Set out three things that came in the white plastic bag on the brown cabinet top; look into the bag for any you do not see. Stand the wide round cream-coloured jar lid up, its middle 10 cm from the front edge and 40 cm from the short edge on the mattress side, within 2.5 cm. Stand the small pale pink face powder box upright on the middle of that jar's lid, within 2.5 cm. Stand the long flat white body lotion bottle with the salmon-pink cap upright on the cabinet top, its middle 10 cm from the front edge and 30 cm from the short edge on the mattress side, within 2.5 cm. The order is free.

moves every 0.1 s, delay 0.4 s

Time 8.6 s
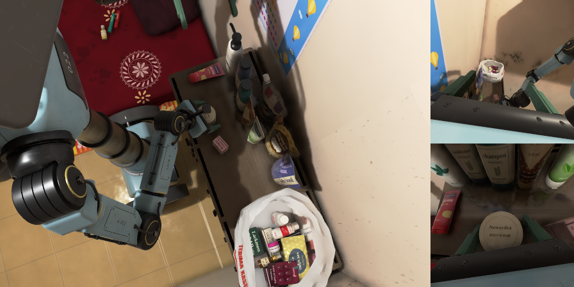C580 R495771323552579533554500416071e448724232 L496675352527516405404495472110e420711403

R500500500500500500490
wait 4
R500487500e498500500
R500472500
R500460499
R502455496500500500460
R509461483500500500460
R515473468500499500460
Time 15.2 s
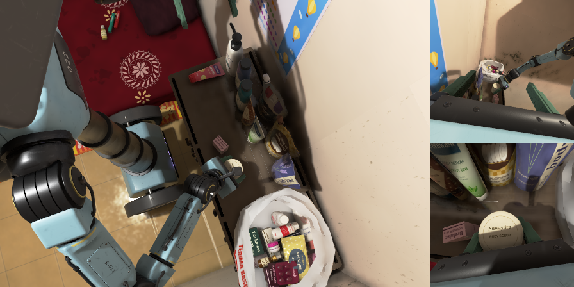C580 R516768278550579536558500418063e451701197 L496675352527516405404495472110e420711402

hold
R500502500500500500518
hold
hold
hold
R499498499
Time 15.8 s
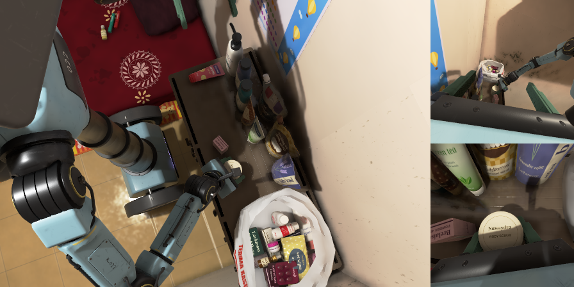C580 R516771278550579536558500418063e450703199 L496675352527516405404495472110e420711402

R495489497e496496494
R491478494
R485467493
R481461495500499500500
R475466508500497500500
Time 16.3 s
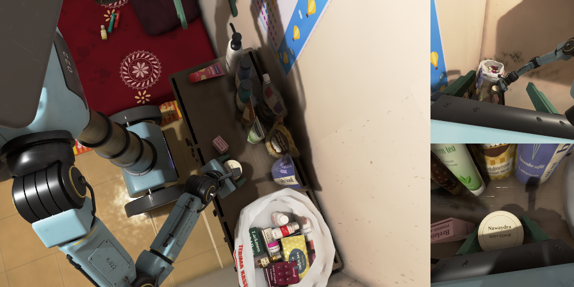C580 R516771277550579536558500418081e450702198 L496675352527516405404495472110e420711402

R471475521500496501500
R473486527500495501500
R478494527500495500500e495519513
R484497521
R488498515500498500500
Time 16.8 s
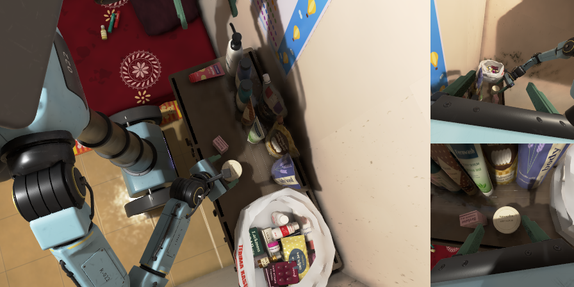C580 R505754278549579537560500420081e449695191 L496675352527516405404495472110e420711403

R494499508500498500500
hold
hold
hold
R505508504
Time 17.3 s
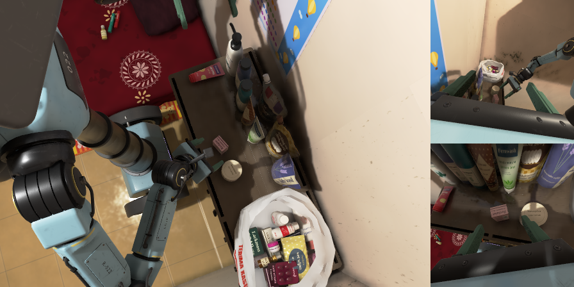C580 R495750289547579540565500424081e447702196 L496675352527516405404495472110e420711402

R511517509500500500497
R516524513
R518528514500500500497
R516527514
R513523512500500500497
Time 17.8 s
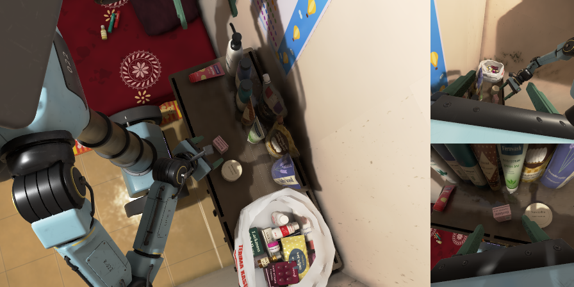C580 R498754291547579540566500424078e448704199 L496675352527516405404495472110e420711402

R510517509
R507512506500500500497e499508510
R504506503
R501502500500500500497
R500499500
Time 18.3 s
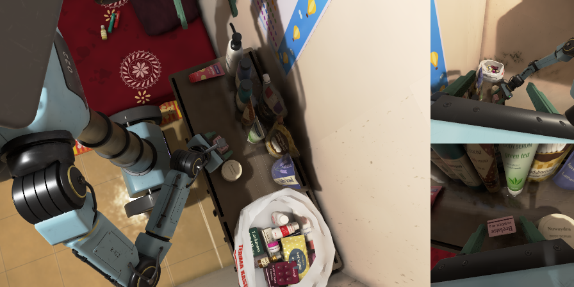C580 R506767298546579540565500424072e451712208 L496675352527516405404495472110e420711403

R499500500500500500497
hold
R500500500500500500497
hold
R500500500500500500497
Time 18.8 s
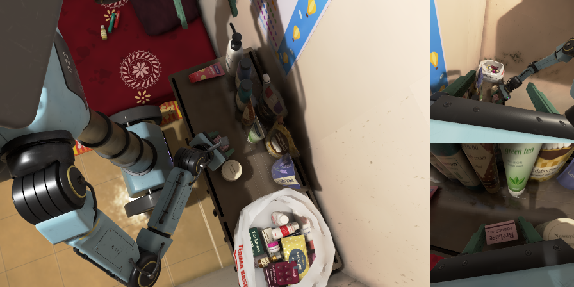C580 R507769299546579540566500424063e450713210 L496675352527516405404495472110e420711403

R500500500
R500500500500500500497
hold
R500500500500500500497
hold
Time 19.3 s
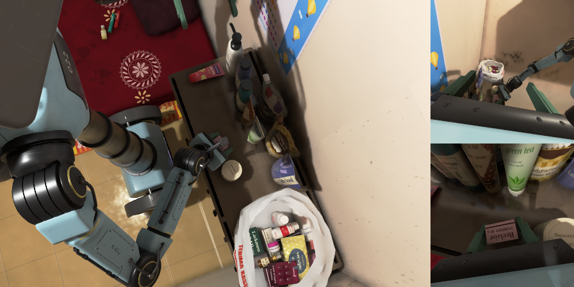C580 R507769299546579540566500425057e450713210 L496675352527516405404495472110e420711403

R500500500500500500497
hold
R500500500500500500497
hold
R500500500500500500497
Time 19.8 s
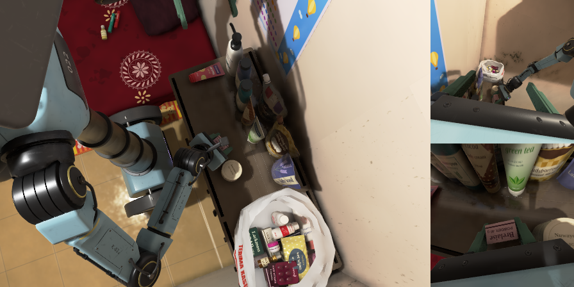C580 R507769299546579540566500425048e450713210 L496675352527516405404495472110e420711403

hold
hold
hold
R500487500
R500473500
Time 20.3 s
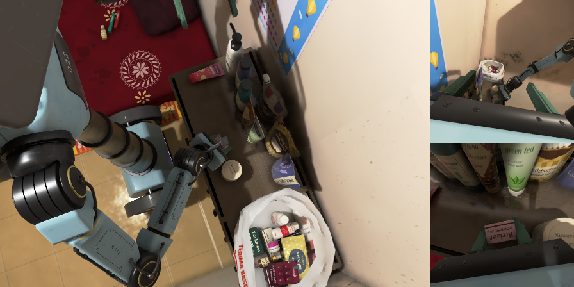C580 R507769299546579540566500425044e450713210 L496675352527516405404495472110e420711403

R501461500
R502455498500501500500
R508458485500504500500e508485487
R514468471500507500500
R517484461500510500500
R518498459500510500500
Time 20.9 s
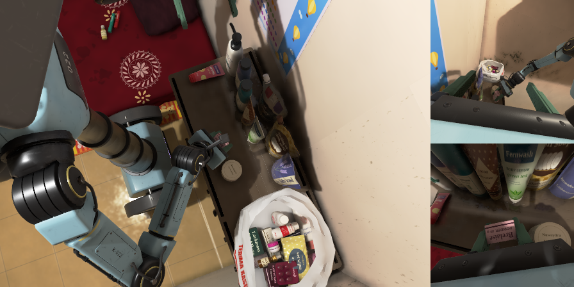C580 R507753299547579540565500424044e454708207 L496675352527516405404495472110e420711403

R515510468500508500500
R510518480500505500500
R504520490500503500500
R501516497e493508503
R499509500
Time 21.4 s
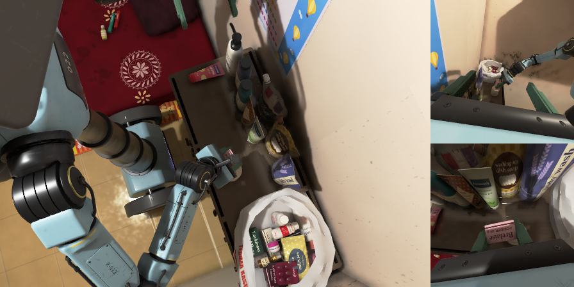C580 R515746280552579533553500415044e454697195 L496675352527516405404495472110e420711403

hold
hold
hold
hold
R500501500500500500529
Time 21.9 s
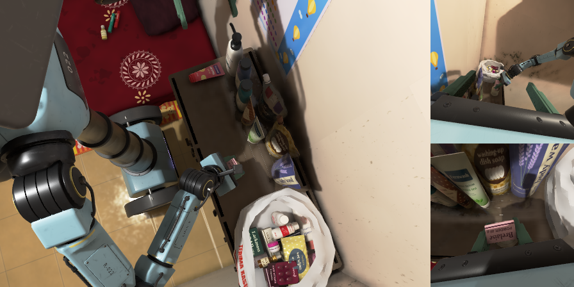C580 R516753278553579531550500414044e451699196 L496675352527516405404495472110e420711403

hold
hold
hold
R499497500
R496488498
R492476494
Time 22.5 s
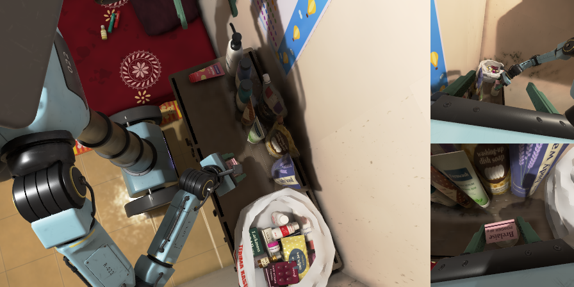C580 R516753278553579531550500414073e451700196 L496675352527516405404495472110e420711403

R490465487
R492458479
R502462469e505440471
R512469461500501500500
R517477460500503500500
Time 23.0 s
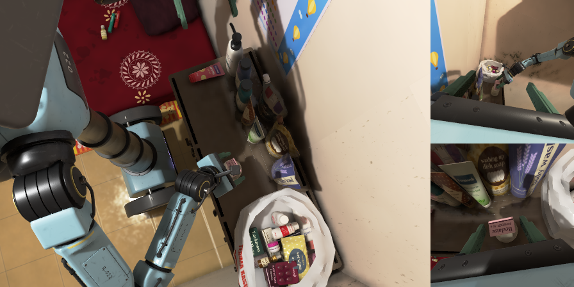C580 R513743275553579531550500414073e452692190 L496675352527516405404495472110e420711403

R519482464501504501500e523405499
R519486467502507502497
R520490466503513502500
R519495469504517502496
R517498474504518503500
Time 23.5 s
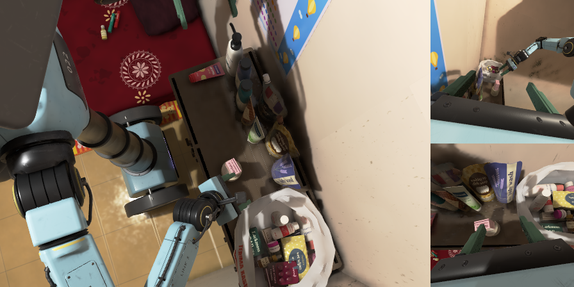C580 R518728256554579530547501412073e460649180 L496675352527516405404495472110e420711402

R515500479504518503497
R514501483504518503500
R512503485504518503497
R511503485504518503500
R511503486504518503497
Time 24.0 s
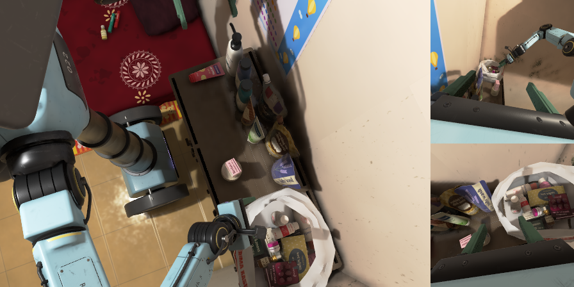C580 R528725241557580520519510402065e461636182 L496675352527516405404495472110e420711402

R511504487504518504500
R510504488504518504497
R510504487504518503500
R510504487504517503497
R510504488504517503500
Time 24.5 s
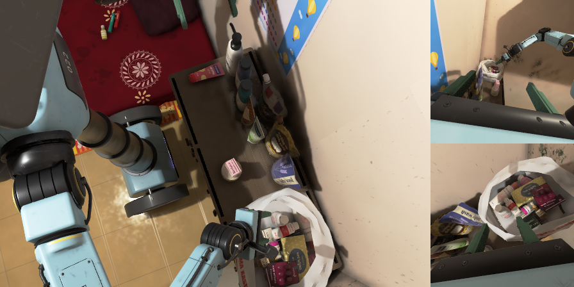C580 R535726233556582507484519403059e460645181 L496675352527516405404495472110e420711403

R511504489504518503497
R511504488504518503500
R510504488504518503497
R510504488504518503500
R510504488504518502500
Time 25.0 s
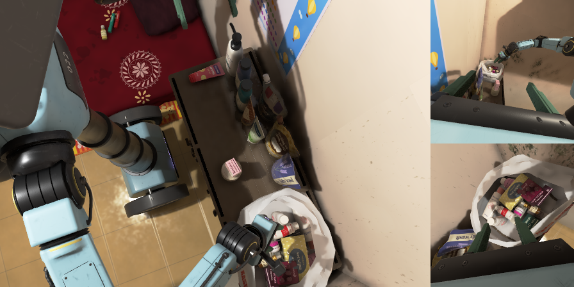C580 R541729226551586496451525416050e458662181 L496675352527516405404495472110e420711403

R510504488504518503500
R509504488504517503497
R509503488504517503496
R509503489504517503500
R508503491503515502497
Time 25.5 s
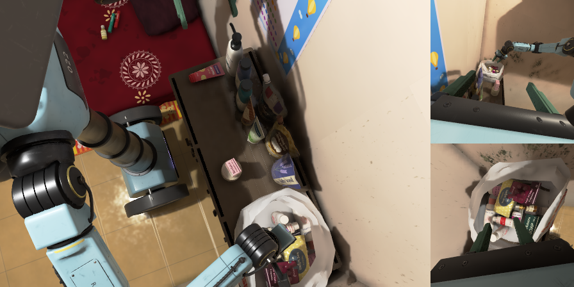C580 R546731219542590487425527440047e460675186 L496675352527516405404495472110e420711403

R505502494502510501500
hold
R501500499
hold
R500500500
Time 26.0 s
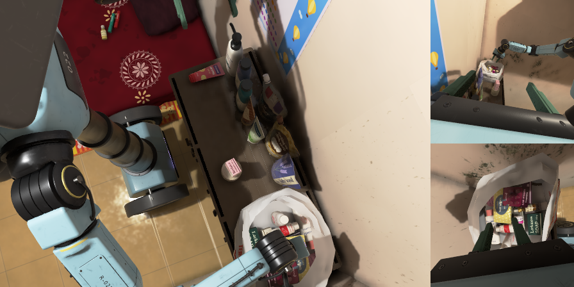C580 R551733214534593483410526466040e464681191 L496675352527516405404495472110e420711403

R505505501
R514514502500501499500
R524524504501502499500
R532532505501502498500
R536533506500501497500
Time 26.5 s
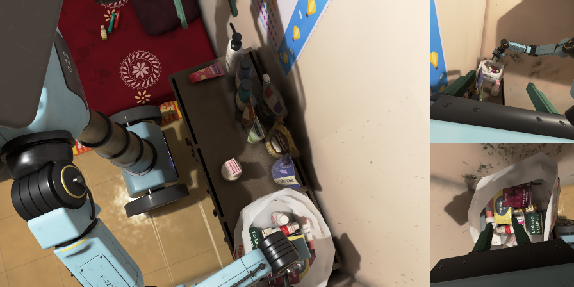C580 R552733214534593483410527466040e465682191 L496675352527516405404495472110e420711403

R535529506500501498500
R533523506
R530518506
R523516505
R514516502
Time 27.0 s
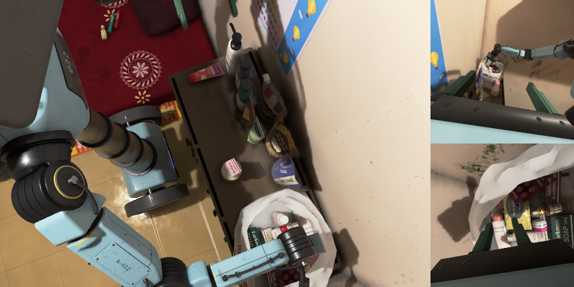C580 R568749216535592483409529469040e476692208 L496675352527516405404495472110e420711403

R506517499
R502516498
R501515499500500499500
R500514499
R500515499
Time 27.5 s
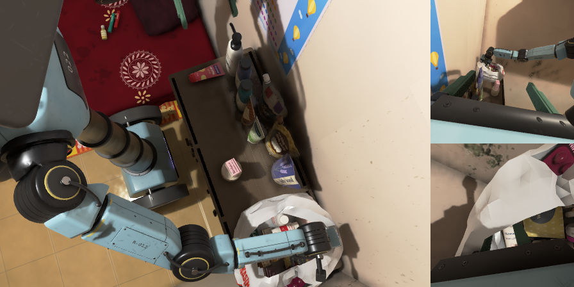C580 R578759218535592483409529469040e486693223 L496675352527516405404495472110e420711403

R500515498
R500515498
R500515499
R499513499
R498509499
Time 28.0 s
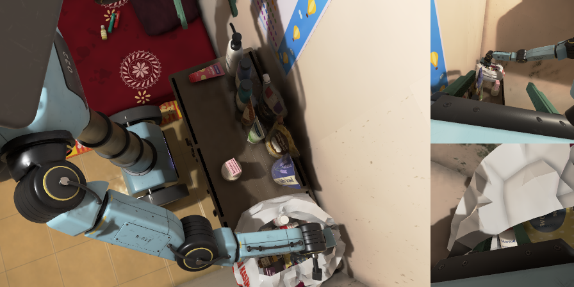C580 R578767217536592483410530469040e488693228 L496675352527516405404495472110e420711403

R497507499500501500461
hold
R499502499500500500500
hold
hold
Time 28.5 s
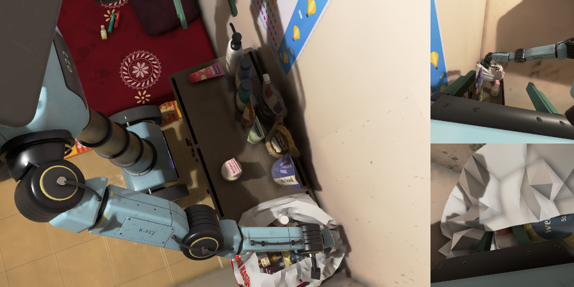C580 R579772217536592483410530470034e490692232 L496675352527516405404495472110e420711403

hold
hold
hold
hold
R499492498496500499500
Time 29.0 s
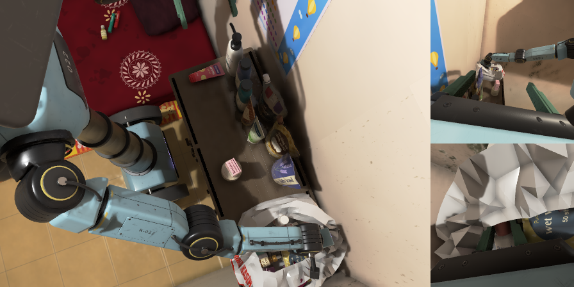C580 R579772217537591483410530469033e490692232 L496675352527516405404495472110e420711403

R499481498492500498500
R499472498490500497500
R499468499489500496500
R498465499487500495500
R498462498486500495500
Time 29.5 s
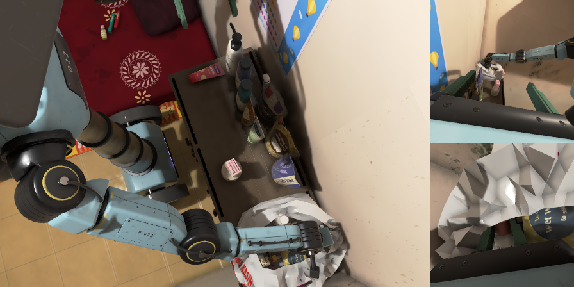C580 R579768216538589477410530467033e487695227 L496675352527516405404495472110e420711403

R498459498485500495500
R497457498483500495500
R496456499482500494500
R496455499483500494500
R496456499483500494500
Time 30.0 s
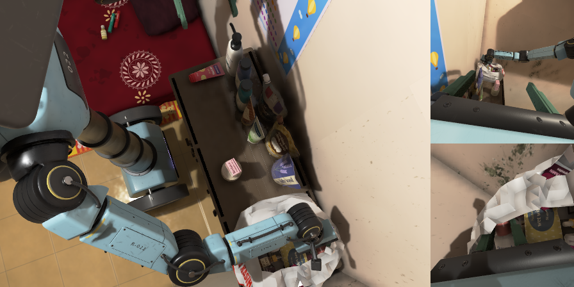C580 R577748215546577455413528460033e482694217 L496675352527516405404495472110e420711403

R495457499482500494500
R493457500482500494500
R493456501483500494500
R494458501483500494500
R494461501484501495500
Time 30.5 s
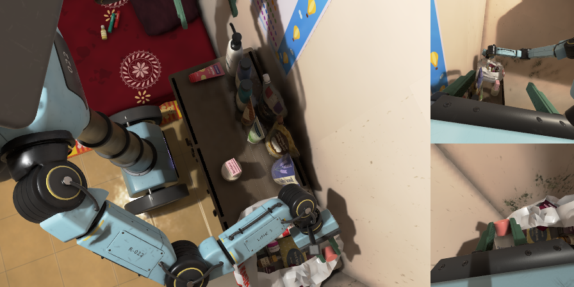C580 R575724215554551433416523451033e482690213 L496675352527516405404495472110e420711403

R495468501487501496500
R497476501491500497500
R498487500495500498500
hold
hold
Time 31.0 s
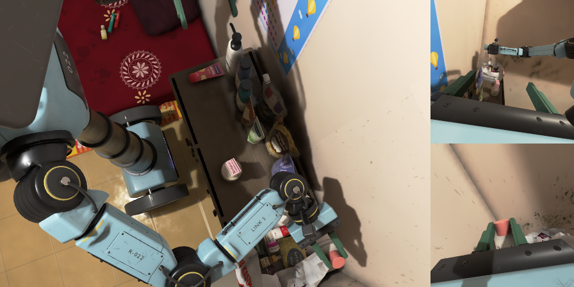C580 R571702215557523421418515445033e483686210 L496675352527516405404495472110e420711403

hold
hold
hold
hold
hold
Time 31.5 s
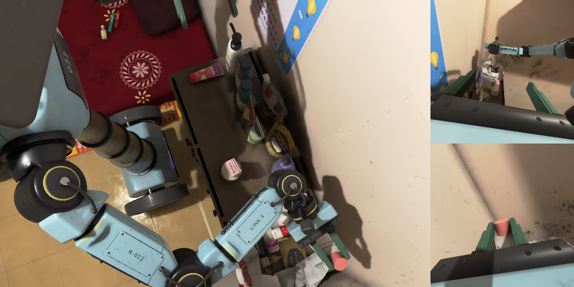C580 R571698215557519420418514445033e483685210 L496675352527516405404495472110e420711403

hold
hold
hold
hold
hold
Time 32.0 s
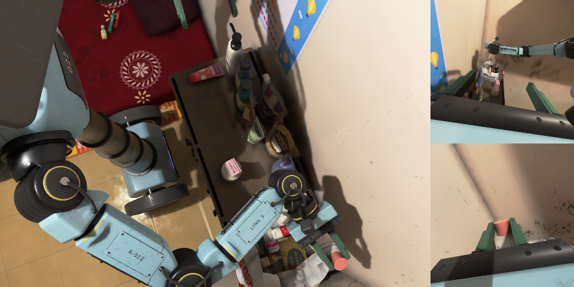C580 R571699215557519420418514445033e483685210 L496675352527516405404495472110e420711403

hold
hold
R490497510498494498500
R479495521497488497500
R471495526496485496500
R469494528495483495500
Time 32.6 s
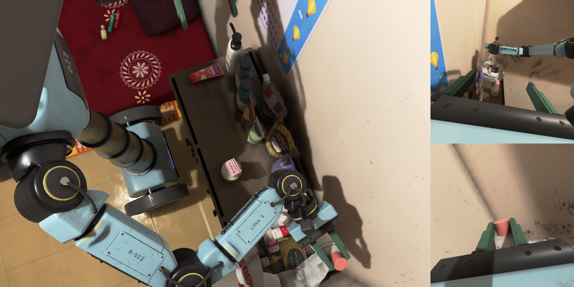C580 R571699215557519420418514445033e483685210 L496675352527516405404495472110e420711403

R469495529495483495500
R469495530495483495500
R468494531495483495500
R468493530495483495500
R468494531495483495500
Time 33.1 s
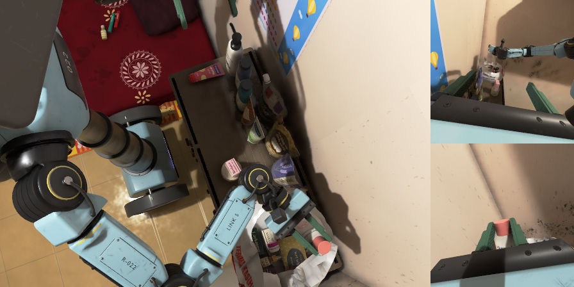C580 R558696228577509436436515425033e475683199 L496675352527516405404495472110e420711403

R468495532496482495500
R468496534496482495500
R468497536496483495500
R468498540496482495500
R468500542497482494500e498511505
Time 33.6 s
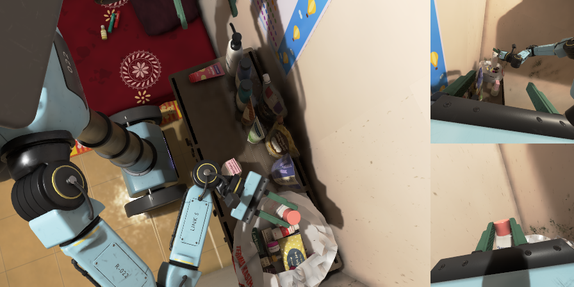C580 R540693245593496464465512407033e468681193 L496675352527516405404495472110e420711403

R469503546498482494500e500516510
R470505549498483494500
R471507550498483495500
R473509549499483495500
R475516546499485495500
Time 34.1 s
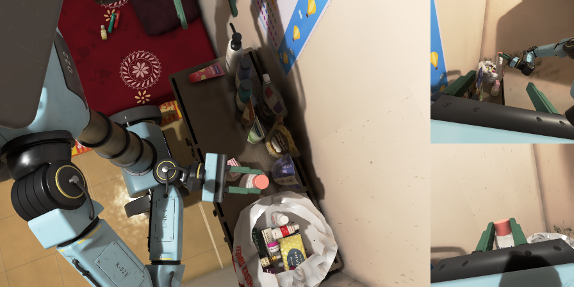C580 R522692266599485497498507400033e466687195 L496675352527516405404495472110e420711403

R478524540499487496500e499522520
R484533529500490497500e498517516
R491540517500494498500e495515513
R495544507e493514511
R498544502e494513510
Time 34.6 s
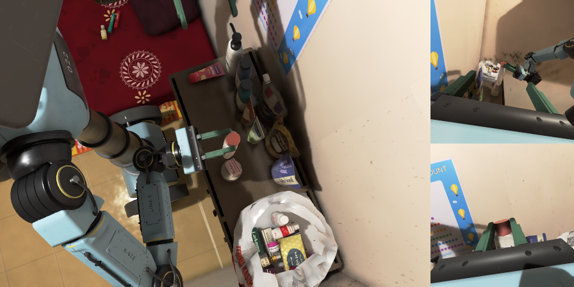C580 R507699292594476526528503404033e465700205 L496675352527516405404495472110e420711403

R500542500
R500539500
R500533500
R500526500
R500518500500499500500
